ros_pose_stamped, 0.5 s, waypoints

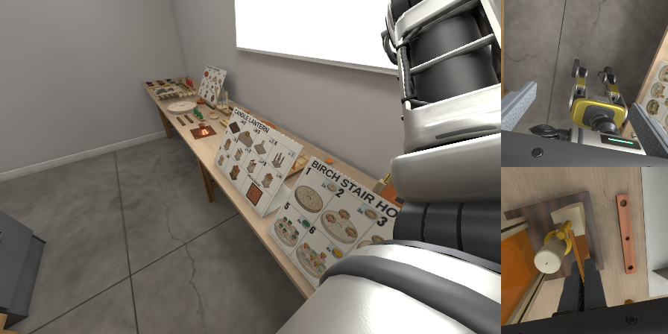R 116 -597 986, 0 0 -100, 0 100 0, 3. L 305 152 1409, 0 0 -100, 0 -100 0, 110. Base. Head -35 40. Camera 110 -49 1372, 63 -44 -64, -57 -82 0
right_pose: {position: {x: 0.1159, y: -0.5967, z: 0.9862}, orientation: {x: 0.001, y: -1.000, z: 0.000, w: 0.000}}
right_gripper: {position: 0.0027}
left_pose: {position: {x: 0.3054, y: 0.1524, z: 1.4087}, orientation: {x: -1.000, y: 0.000, z: 0.001, w: 0.000}}
left_gripper: {position: 0.1100}
base: {forward: 0.0000, left: 0.0000, turn_left: 0.000}
head: {pan: -0.609, tilt: 0.696}

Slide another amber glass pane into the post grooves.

right_pose: {position: {x: 0.1159, y: -0.5968, z: 0.9936}, orientation: {x: 0.001, y: -1.000, z: 0.000, w: -0.001}}
right_gripper: {position: 0.0317}
